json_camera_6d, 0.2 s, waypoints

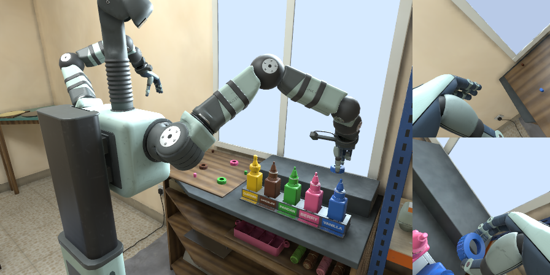R 436 96 886, 2 95 32, 53 -28 80, 35, tips 12 15 105, 20 63 106, 6 62 105, -8 36 47. L -247 -213 1274, 2 95 32, -50 29 -82, 81, tips 13 10 103, 18 -89 104, 3 -89 105, -11 -90 102. Base. Camera 593, -2 -95 -32
{"right": {"position": [0.436, 0.096, 0.886], "rotation": [-0.845, -0.155, 0.512, 0.535, -0.277, 0.798], "gripper": 0.035, "thumb": [0.012, 0.015, 0.105], "index": [0.020, 0.063, 0.106], "middle": [0.006, 0.062, 0.105], "ring": [-0.008, 0.036, 0.047]}, "left": {"position": [-0.247, -0.213, 1.274], "rotation": [0.865, 0.144, -0.481, -0.502, 0.287, -0.816], "gripper": 0.081, "thumb": [0.013, 0.010, 0.103], "index": [0.018, -0.089, 0.104], "middle": [0.003, -0.089, 0.105], "ring": [-0.011, -0.090, 0.102]}, "base": [0.000, 0.000, 0.000]}

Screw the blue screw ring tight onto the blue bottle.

{"right": {"position": [0.435, 0.099, 0.857], "rotation": [-0.941, -0.089, 0.328, 0.339, -0.311, 0.888], "gripper": 0.020, "thumb": [0.013, 0.032, 0.101], "index": [0.019, 0.054, 0.104], "middle": [0.006, 0.053, 0.103], "ring": [-0.008, 0.036, 0.046]}, "left": {"position": [-0.247, -0.213, 1.274], "rotation": [0.865, 0.143, -0.481, -0.502, 0.286, -0.816], "gripper": 0.081, "thumb": [0.013, 0.010, 0.103], "index": [0.018, -0.089, 0.104], "middle": [0.003, -0.089, 0.105], "ring": [-0.011, -0.090, 0.102]}, "base": [0.000, 0.000, 0.000]}
